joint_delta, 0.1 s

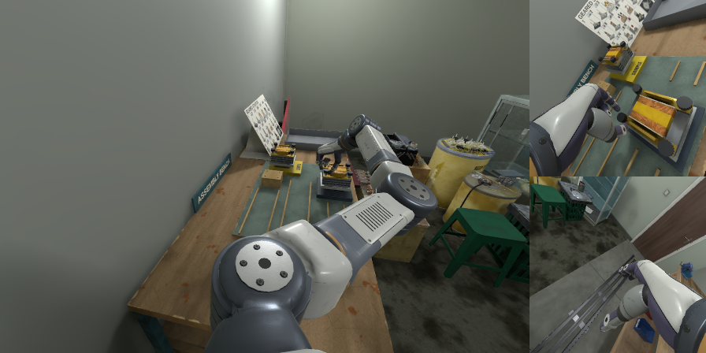R joints 97 15 -73 84 -120 94 -117, 624 0 274, 0 0 -100, 100 0 0, 96, tips 15 -12 123, 21 106 124, 4 106 125, -13 107 122, -28 104 102. L joints 82 27 77 53 -104 -73 51, 390 799 133, -2 3 -100, 61 -79 -3, 15, tips 15 -26 124, 15 -69 125, 7 -43 74, -10 -40 66, -22 -39 60. Torso joints 669. Base. Head 83 31. Camera 61 89 554, 10 85 -52, 99 -12 0

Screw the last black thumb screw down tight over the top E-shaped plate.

R500500500501500500500500 L500498502505502503495495t500496500i501503500m500500500r500500500l500500499 B500500500
